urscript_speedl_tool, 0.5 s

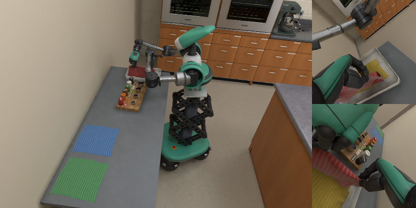R -131 1058 1861, -20 98 2, -9 1 -100, 0, tips 14 38 125, 25 48 125, 6 51 126, -10 43 56, -22 42 51. L 31 1052 1848, 0 100 0, -10 0 -100, 0, tips 16 -41 123, 23 -56 125, 7 -55 124, -10 -43 56, -22 -42 51. Base. Camera 1190, 4 62 78, 100 -7 0

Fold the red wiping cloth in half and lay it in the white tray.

speedl(in_tool([-0.001, -0.004, 0.015, 0.00, 0.01, 0.01]), a=5) # right
rq_move(254) # right
set_thumb([0.000, 0.000, 0.000]) # right
set_index([0.000, 0.000, 0.000]) # right
set_middle([0.000, 0.000, 0.000]) # right
set_ring([0.000, 0.000, 0.000]) # right
set_little([0.000, 0.000, 0.000]) # right
speedl(in_tool([-0.004, -0.004, 0.020, 0.00, 0.00, 0.00]), a=5) # left
rq_move(255) # left
set_thumb([0.000, 0.000, 0.000]) # left
set_index([0.000, 0.000, 0.000]) # left
set_middle([0.000, 0.000, 0.000]) # left
set_ring([0.000, 0.000, 0.000]) # left
set_little([0.000, 0.000, 0.000]) # left
set_base([0.000, 0.000, 0.000])
